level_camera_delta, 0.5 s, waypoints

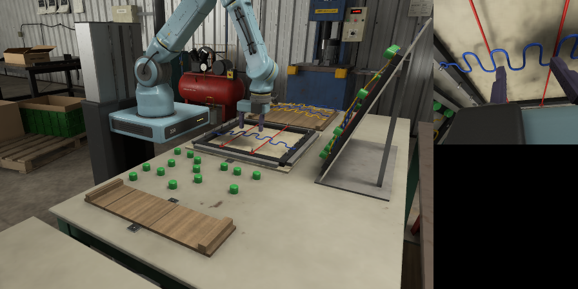R 145 307 965, 1 100 0, -86 0 50, 60. Base. Camera 375, 0 36 93, 100 0 0

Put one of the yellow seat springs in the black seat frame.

R605491669500501500500
